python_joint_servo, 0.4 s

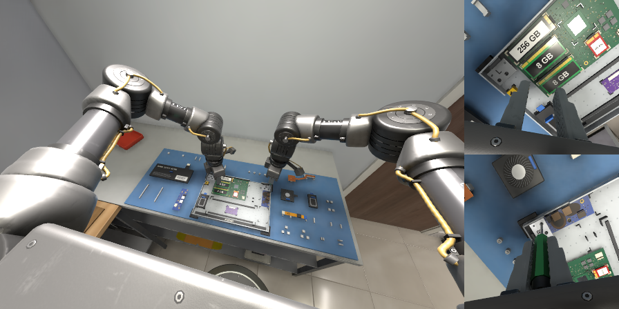R joints 93 4 -114 83 -66 5 93, 535 -62 116, 0 0 -100, -97 24 0, 16. L joints 96 21 -124 103 -57 -1 -64, 492 180 100, 0 0 -100, -81 -59 0, 30. Torso joints 803. Base. Head 14 48. Camera 126 19 697, 65 16 -74, 24 -97 0
right.servo_j([1.615, 0.077, -1.996, 1.449, -1.158, 0.095, 1.626])
right.gripper.move(0.016)
left.servo_j([1.679, 0.361, -2.165, 1.796, -1.003, -0.017, -1.116])
left.gripper.move(0.030)
torso.move(0.803)
base.move(0.000, 0.000, 0.000)
head.move(0.243, 0.836)

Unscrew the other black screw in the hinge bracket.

right.servo_j([1.700, 0.037, -2.157, 1.483, -1.002, 0.179, 0.793])
right.gripper.move(0.000)
left.servo_j([1.687, 0.362, -2.162, 1.799, -1.007, -0.009, -1.114])
torso.move(0.798)
head.move(0.241, 0.836)
